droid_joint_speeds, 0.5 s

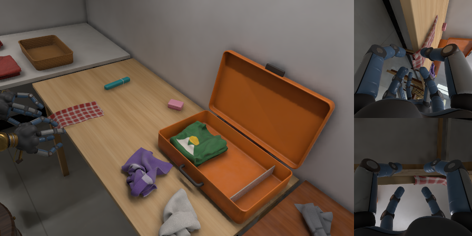R joints 82 28 -144 88 -62 -44 56, 585 -68 -15, 90 16 -41, 17 74 65, 75, tips 0 -47 179, 47 0 179, 0 47 179, -47 0 179. L joints 71 46 -147 98 -57 -38 -28, 557 88 15, 80 -40 -45, 61 51 61, 55, tips 0 37 179, 37 0 179, 0 -37 179, -37 0 179. Torso joints 500. Base. Camera 368 -1096 850, 54 58 -61, 77 -63 8

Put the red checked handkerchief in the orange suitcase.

[-0.01, -0.02, 0.01, 0.00, 0.01, 0.00, -0.02, 0.62, 0.000, 0.000, 0.000, 0.000, 0.000, 0.000, 0.000, 0.000, 0.000, 0.000, 0.000, 0.000, 0.37, -0.18, 0.00, -0.05, -0.19, 0.29, -0.20, 0.72, 0.000, 0.000, 0.000, 0.000, 0.000, 0.000, 0.000, 0.000, 0.000, 0.000, 0.000, 0.000, -0.002, 0.000, 0.000, 0.000]
